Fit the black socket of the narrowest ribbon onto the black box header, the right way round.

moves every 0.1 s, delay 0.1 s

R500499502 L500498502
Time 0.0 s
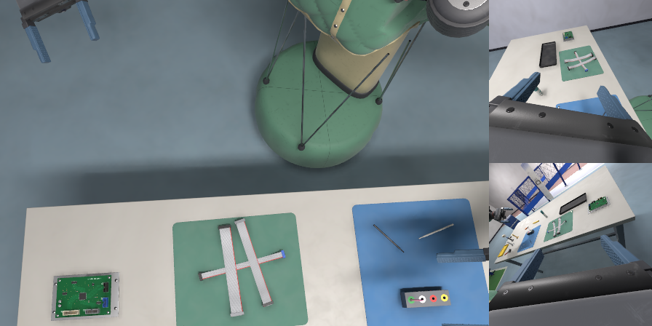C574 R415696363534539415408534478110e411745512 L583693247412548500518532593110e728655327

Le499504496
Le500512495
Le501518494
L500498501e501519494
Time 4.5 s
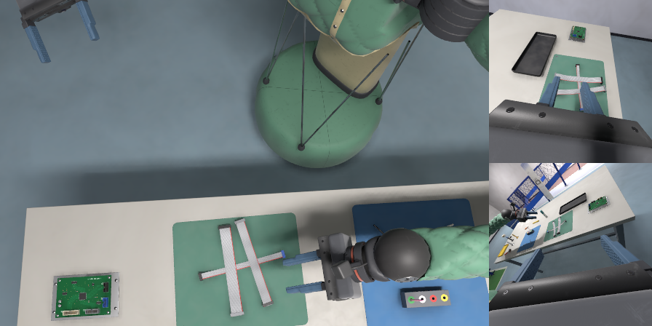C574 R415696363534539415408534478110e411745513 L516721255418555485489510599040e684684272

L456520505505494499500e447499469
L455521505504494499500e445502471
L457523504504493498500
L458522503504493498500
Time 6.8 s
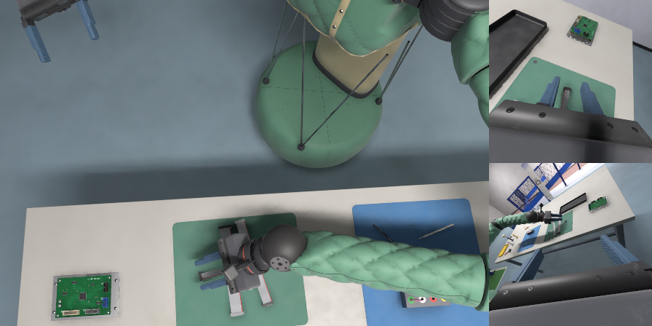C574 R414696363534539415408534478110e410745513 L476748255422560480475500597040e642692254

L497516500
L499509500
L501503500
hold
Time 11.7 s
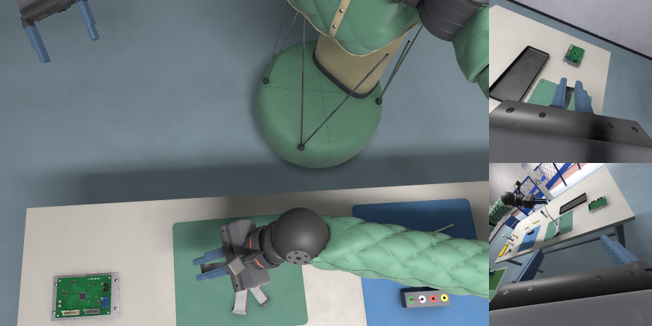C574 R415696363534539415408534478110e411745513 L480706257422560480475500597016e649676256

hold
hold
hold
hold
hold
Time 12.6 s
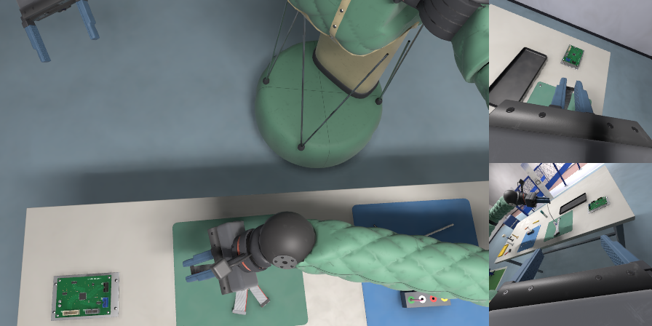C574 R415696363534539415408534478110e411744513 L471709256422560483478500598016e640675253

L453523495500505501500e449506491
L453526495499504500500
L456526496499504500500
L457530496500505501500
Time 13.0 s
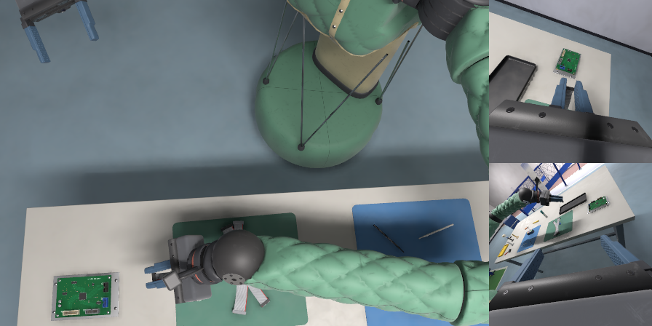C574 R414696363535539415408534478110e411745513 L451720253421560488485500599016e620678250

L459532495500505501500e453515498
L460533495499504500500e453513500
L461535496499503500500e453515501
Re499503494 L464536497500503501500
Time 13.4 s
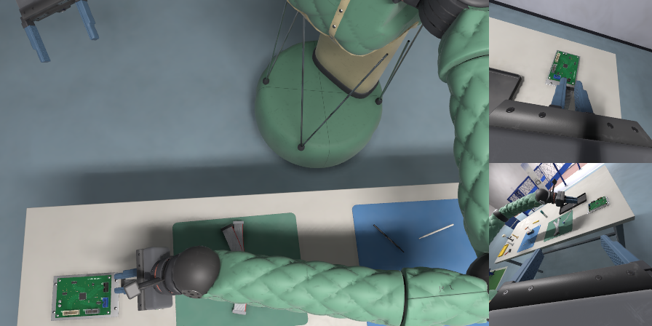C574 R414696363534539415408534478110e411745513 L430738251420560494492500600016e602684250

L472528497
L483519498
L490515499
L494509499
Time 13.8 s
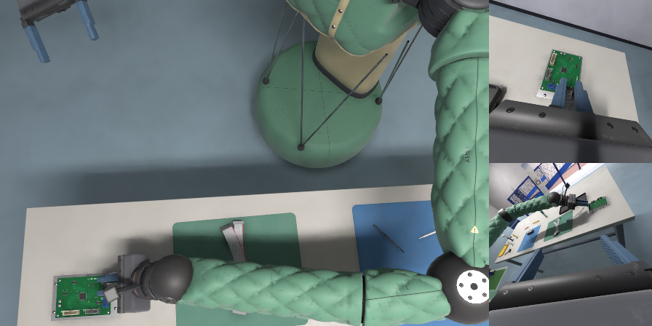C574 R414696363534539415408534478110e411745513 L423747250420560495493500600016e592689251

L498504500
hold
hold
hold
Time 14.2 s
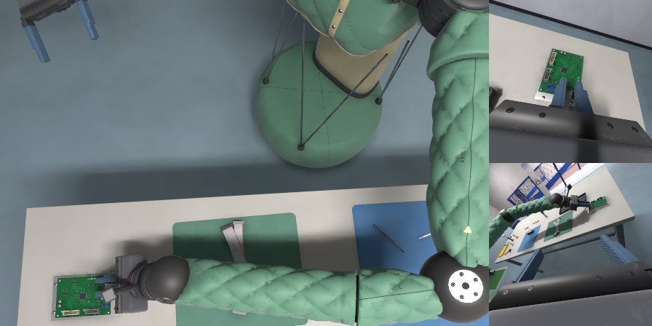C574 R414696363534539415408534478110e411745513 L422748250420560495493500600016e591690251

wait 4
L502499500
L502500500
L502501500
L501502500
L501503500
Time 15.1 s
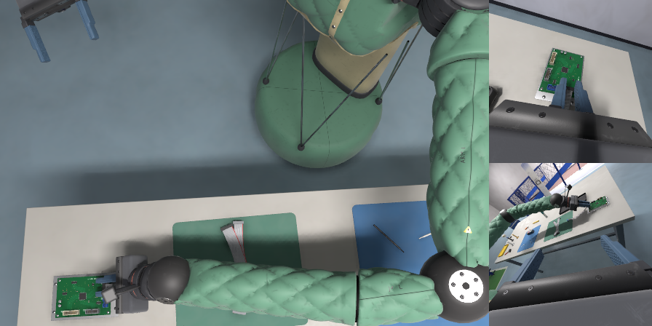C574 R414696363535539415408534478110e411745513 L422748250420560495493500600016e591690251

L501504500
L501506500
L502507500
hold
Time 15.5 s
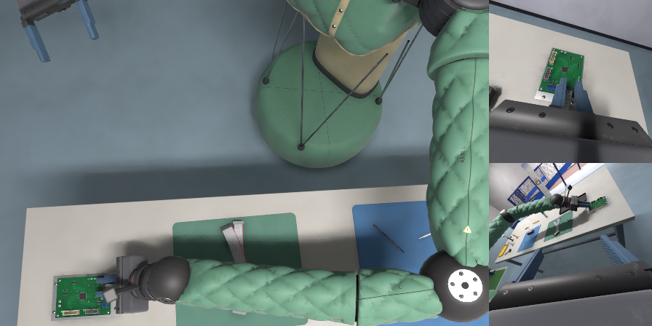C574 R414696363534539415408534478110e411745513 L422749250419559495493500600016e591691251

hold
hold
L502507500
L501509500
L501510500
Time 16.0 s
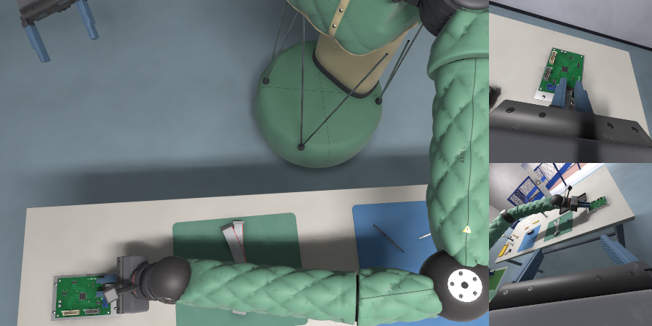C574 R414696363534539415408534478110e411745513 L422749250419559495493500600016e591692251

L501510500
hold
hold
L502509500500500498500
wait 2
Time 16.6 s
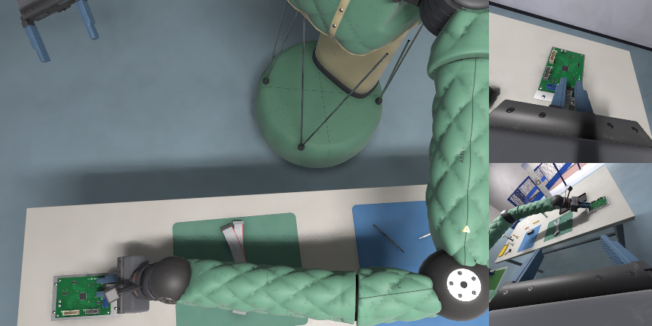C574 R414696363534539415408534478110e411745513 L422750250419558495493500600016e591692251

L502504500
L502500500
L502498500
L502496500
hold
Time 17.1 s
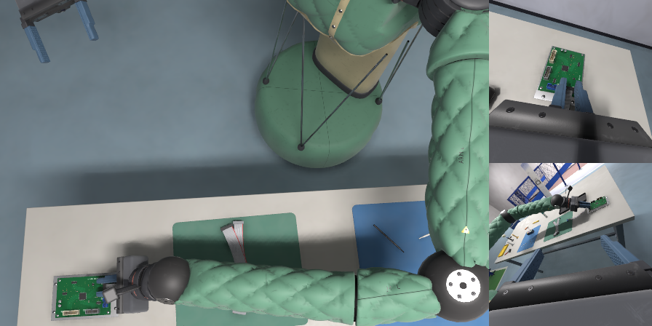C574 R414696363535539415408534478110e411745513 L422750250420560495493500600016e591691251

hold
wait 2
L502498501
hold
hold
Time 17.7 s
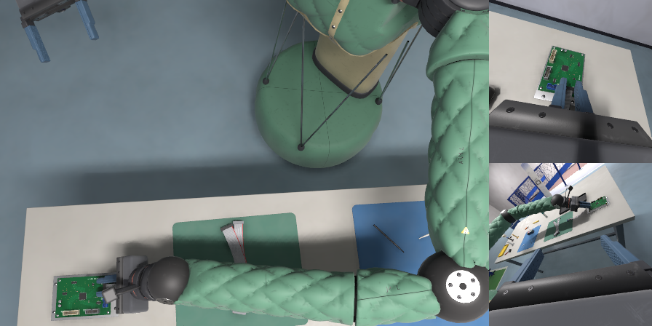C574 R414696363535539415408534478110e411745513 L422750250420560495493500600016e591691251

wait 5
L501498501500500500518
hold
hold
hold
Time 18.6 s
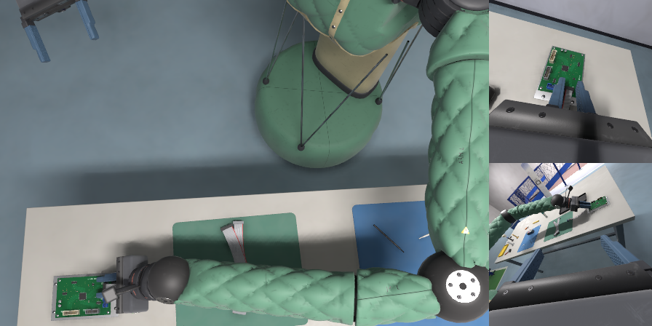C574 R414696363535539415408534478110e411745513 L422750250420560495493500600034e591691251

hold
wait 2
L502497500500500500536
L505487500
L508475500
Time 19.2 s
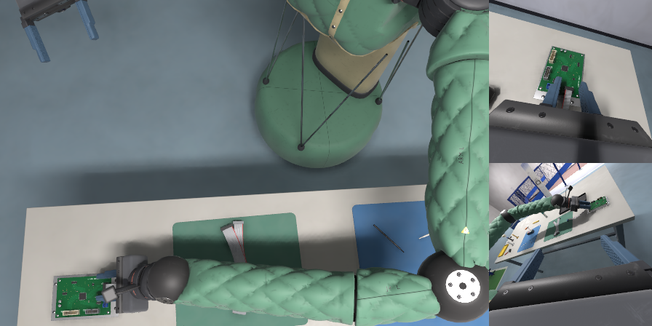C574 R414696363535539415408534478110e411745513 L422749250420560495493500600034e591691251

L517464501
L527458502e522481497
L535457502e529481497
Re500500496 L536462503e530484498
